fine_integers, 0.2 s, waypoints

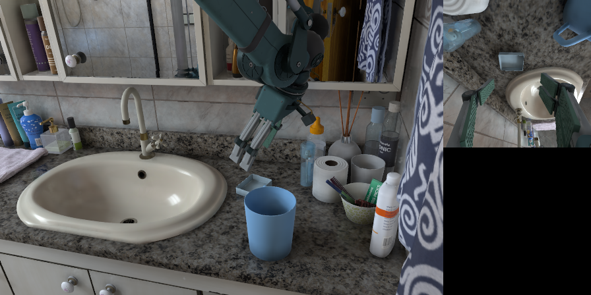R 701 480 953, -28 33 -90, -76 -65 0, 116. Camera 454 -359 1397, 17 88 -44, 97 -21 -6
70072,48000,95251,-26321,12046,6002,11552

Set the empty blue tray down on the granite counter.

69897,47918,95426,-26294,12027,6084,11550
